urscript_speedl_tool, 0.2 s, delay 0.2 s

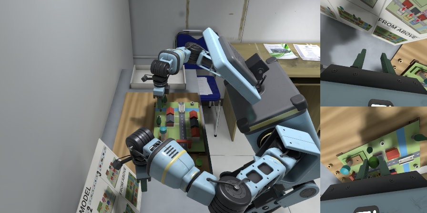R -7 791 1070, 0 100 0, 20 0 98, 29. L -68 791 596, 0 100 0, -15 0 99, 43. Base. Camera 952, -1 60 80, 100 1 0

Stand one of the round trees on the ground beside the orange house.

speedl(in_tool([0.016, 0.044, 0.103, 0.00, 0.00, 0.00]), a=5) # right
rq_move(200) # right
speedl(in_tool([0.000, 0.000, 0.000, 0.00, 0.00, 0.00]), a=5) # left
rq_move(154) # left
set_base([0.000, 0.000, 0.00])
